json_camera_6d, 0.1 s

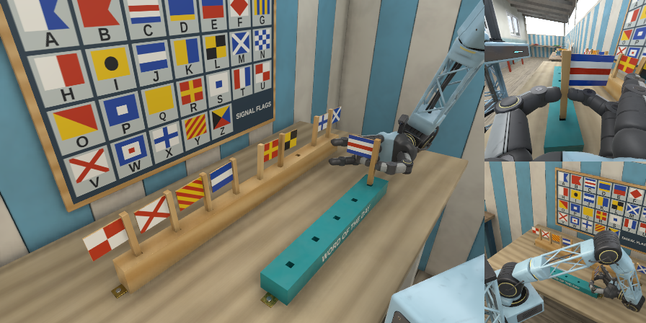R 336 9 775, -74 32 -59, -67 -32 67, 8, tips 0 -18 157, 30 111 168, 0 13 160, -30 111 168. Base. Camera 476, -4 -89 -46
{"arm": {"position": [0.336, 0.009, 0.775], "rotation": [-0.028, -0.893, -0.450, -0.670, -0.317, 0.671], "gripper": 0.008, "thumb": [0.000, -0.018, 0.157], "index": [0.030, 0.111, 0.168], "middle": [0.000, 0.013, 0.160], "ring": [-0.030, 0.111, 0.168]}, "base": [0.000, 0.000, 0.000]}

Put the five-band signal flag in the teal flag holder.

{"arm": {"position": [0.336, 0.012, 0.777], "rotation": [-0.029, -0.892, -0.450, -0.670, -0.317, 0.672], "gripper": 0.000, "thumb": [0.000, -0.016, 0.157], "index": [0.030, 0.111, 0.168], "middle": [0.000, 0.007, 0.157], "ring": [-0.030, 0.111, 0.168]}, "base": [0.000, 0.000, 0.000]}
